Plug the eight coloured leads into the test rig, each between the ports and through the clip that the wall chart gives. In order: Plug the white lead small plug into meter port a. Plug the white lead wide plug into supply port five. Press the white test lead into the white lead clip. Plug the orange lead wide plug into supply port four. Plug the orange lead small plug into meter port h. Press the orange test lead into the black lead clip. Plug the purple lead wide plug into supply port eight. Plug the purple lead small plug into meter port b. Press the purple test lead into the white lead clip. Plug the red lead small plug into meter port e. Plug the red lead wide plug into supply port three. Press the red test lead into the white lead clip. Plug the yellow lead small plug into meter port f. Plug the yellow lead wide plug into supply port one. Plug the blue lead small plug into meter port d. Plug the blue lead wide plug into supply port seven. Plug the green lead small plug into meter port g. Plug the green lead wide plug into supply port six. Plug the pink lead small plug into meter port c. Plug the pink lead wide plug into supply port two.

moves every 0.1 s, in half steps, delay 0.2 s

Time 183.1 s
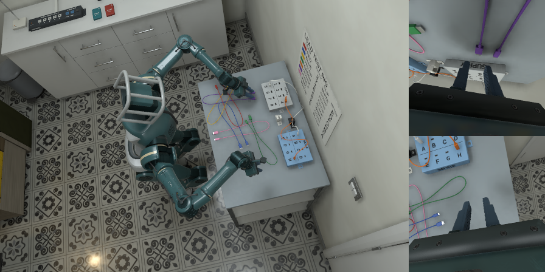C565 R507884369543590509520500402025e426844317 L504914489564577494509501600029e416854543

hold
hold
hold
R500500498
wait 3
L500512502502494500500
L500526502502488500500
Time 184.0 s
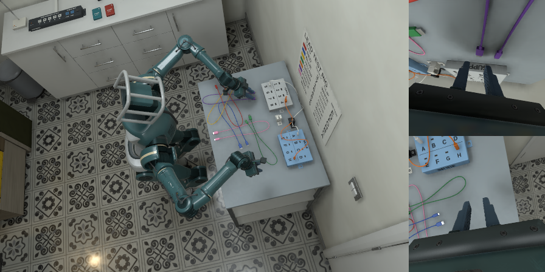C565 R507884369543590509520500402025e426844317 L504914489564577493510501600029e416855543

L498538500502484500500
L498540500500484500500
L498532500
L500520500
L500508500
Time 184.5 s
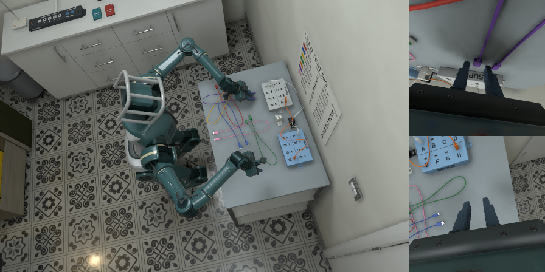C565 R507884369543590509520500402025e426844317 L504922489564577501499500600029e419858541

hold
hold
L500504500500500502471
hold
hold
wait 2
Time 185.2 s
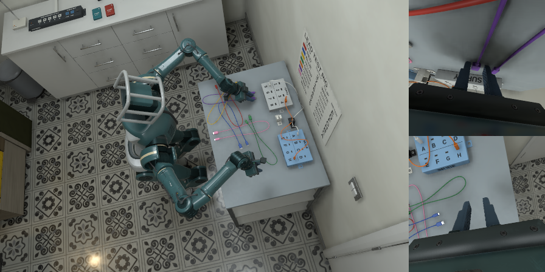C565 R507884369543590509520500402025e426844317 L504923490564577502498499600021e419859540

L500502498500500500500
hold
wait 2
L500494500498498500500
L500484498494496499500
L502460500489490496500
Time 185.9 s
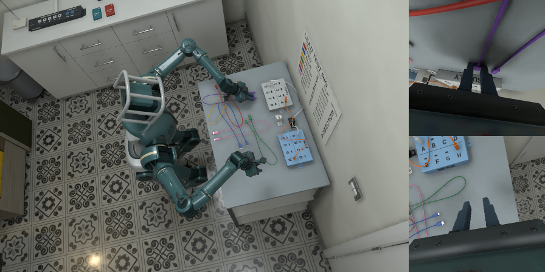C565 R507884369543590509520500402025e425844317 L504923489564577502499499600015e419859540

R500500500 L502440500485484495500
L500416498479476494500
L501396496471470492500
L501382494466468489500e482460509
L499374494464466488500
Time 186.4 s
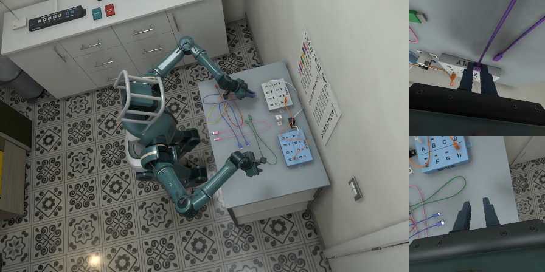C565 R507884369543590509520500402025e426844317 L504912489567575501487511599015e417856542

L498372491461466490500
L498372489461466490500
L498372487459466490500
L495372485459468490500
L493372482459470492500e493456484
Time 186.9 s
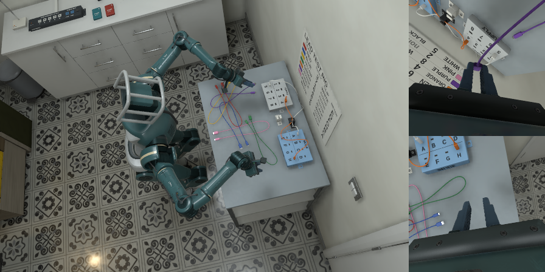C565 R507884369543590509520500402025e426844317 L504879487574567498462544581015e413846543

L494372480459470492500e494454480
L492372478457470489500e497454475
L491374476457470489500
L489376473455472491500
L488376469455474491500
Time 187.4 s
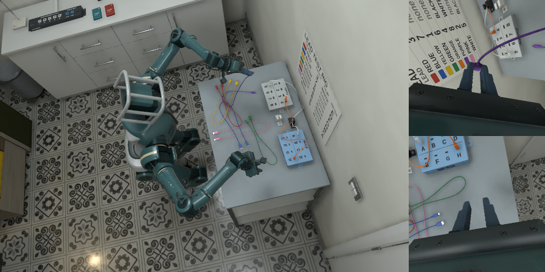C565 R507884369543590509520500402025e426844317 L502846482580559496448572546015e412835539

L486378467455474491500
L485378464455474491500
L484380460455476493500
L483380456453478492500
L479382451453478490500
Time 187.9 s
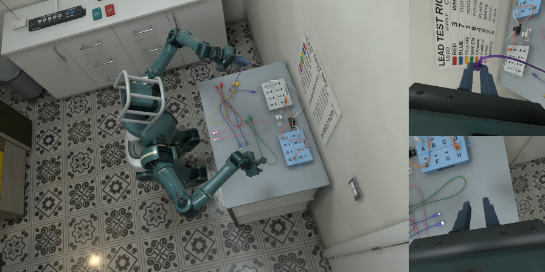C565 R507884369543590509520500402025e426844317 L499814474586551495449586500015e412823528

L476386446453478490500
L475392444453478492500
L474400439453480492500
L474414439453482492500
L474426439455482493500
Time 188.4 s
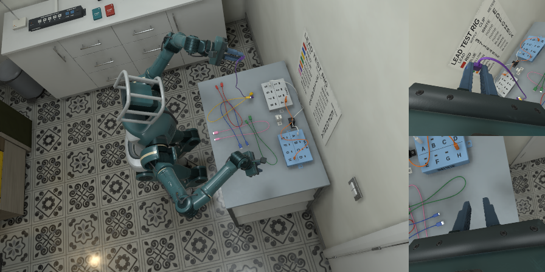C565 R507884369543590509520500402025e426844317 L493783461591542493460579454015e410811510

L475442444460486494500
L476456448469490494500
L482470460480494496500
L486480469490496498500
L491488476496498499500
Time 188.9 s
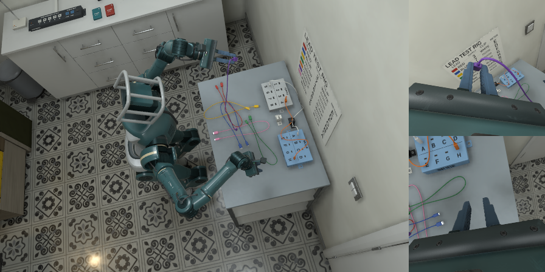C565 R507884369543590509520500402025e426844317 L486765446594533491473558423015e405803491

L493492484
hold
hold
hold
hold
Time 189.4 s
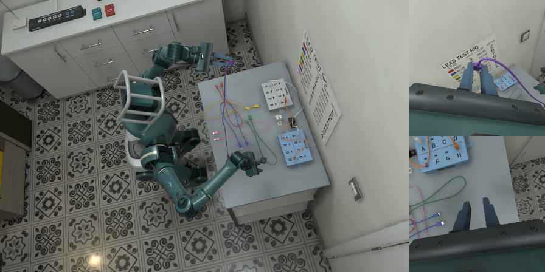C565 R507884369543590509520500402025e426844317 L484762440594532492475555420015e402802483

hold
hold
hold
hold
hold
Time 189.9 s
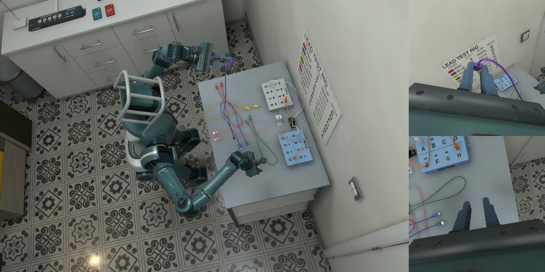C565 R507884369543590509520500402025e426844317 L484762441594532492475555420015e402802483

hold
hold
hold
hold
hold
